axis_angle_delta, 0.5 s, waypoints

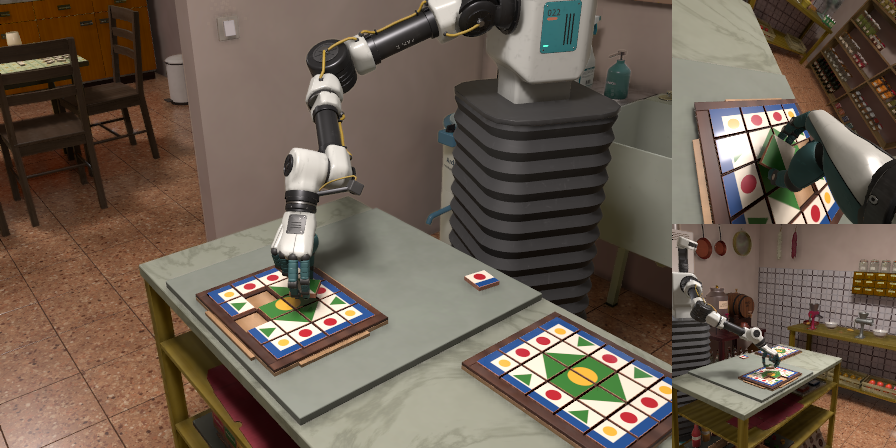R 363 -629 79, 0 0 -100, 93 -37 0, 46, tips 15 14 124, 24 75 126, 6 76 125, -10 42 56, -22 42 51. Base. Camera 1455 -749 751, -88 15 -45, 18 98 -3

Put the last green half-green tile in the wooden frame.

position: -2.7 -5.3 -0.1; rotation: 0.00 0.00 -1.00 21.9; gripper: 3.1; thumb: 0.1 1.2 -0.1; index: -0.1 -0.8 -0.1; middle: 0.0 -0.4 0.0; ring: 0.0 0.0 0.0; little: 0.0 0.0 0.0
base: 0.0 0.0 0.0
